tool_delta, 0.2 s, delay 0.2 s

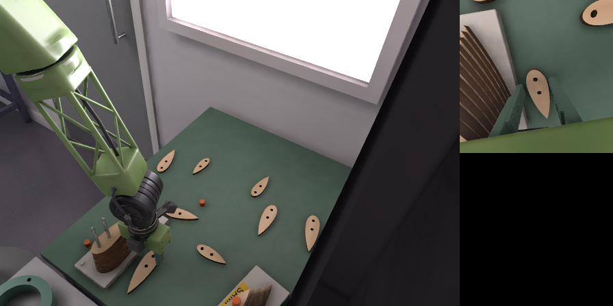R -163 809 446, 0 100 0, 90 0 -43, 45. Camera 827, 3 70 71, 100 -4 0

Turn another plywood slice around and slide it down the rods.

R500500511
